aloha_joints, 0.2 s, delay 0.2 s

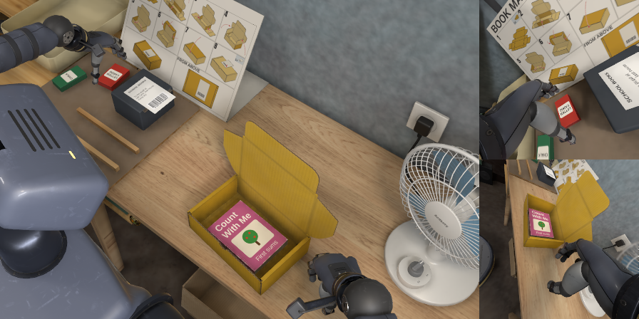R joints 37 83 -53 131 79 -45 -4, 390 -250 144, 0 0 -100, 64 77 0, 50, tips 15 14 124, 23 80 125, 7 79 125, -10 40 66, -21 39 59. L joints 52 71 -64 68 80 -38 5, 579 572 78, 2 0 -100, -99 -13 -2, 96, tips 15 9 124, 21 -103 125, 4 -104 125, -13 -104 122, -28 -102 104. Torso joints 682. Base. Camera -30 -393 1116, 46 38 -80, 64 -77 1
[0.901, 1.240, -1.125, 1.195, 1.401, -0.655, 0.087, 1.00, 0.015, 0.009, 0.124, 0.021, -0.103, 0.125, 0.004, -0.104, 0.125, -0.013, -0.104, 0.122, -0.028, -0.102, 0.104, 0.648, 1.457, -0.919, 2.293, 1.371, -0.791, -0.073, 0.53, 0.015, 0.014, 0.124, 0.023, 0.080, 0.125, 0.007, 0.079, 0.125, -0.010, 0.040, 0.066, -0.021, 0.039, 0.059, 0.682, 0.000, 0.000, 0.000]

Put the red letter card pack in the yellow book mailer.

[0.926, 1.186, -1.114, 1.118, 1.399, -0.672, 0.046, 1.00, 0.015, 0.009, 0.124, 0.021, -0.104, 0.125, 0.004, -0.104, 0.125, -0.013, -0.104, 0.122, -0.028, -0.103, 0.104, 0.649, 1.454, -0.919, 2.290, 1.373, -0.793, -0.075, 0.53, 0.015, 0.014, 0.124, 0.023, 0.080, 0.126, 0.007, 0.079, 0.125, -0.010, 0.041, 0.066, -0.021, 0.039, 0.059, 0.682, 0.000, 0.000, 0.000]
